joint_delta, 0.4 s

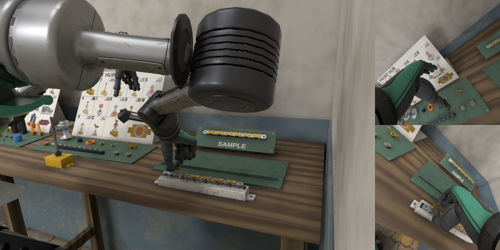R joints 64 79 -88 131 31 -55 70, 412 -247 42, 0 0 -100, 100 2 0, 1, tips 17 35 107, 18 57 108, 7 44 63, -10 42 56, -21 40 51. L joints 58 3 -34 88 12 -100 34, 589 24 223, 0 0 -100, -100 0 0, 96, tips 15 12 123, 21 -106 124, 4 -106 125, -13 -107 122, -28 -104 102. Torso joints 284. Base. Camera -210 -598 370, 86 43 -28, 43 -90 -6

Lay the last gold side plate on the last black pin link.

R494515498508497509497499t501508496i501493496m500501499r500501499l500501500 B500500500
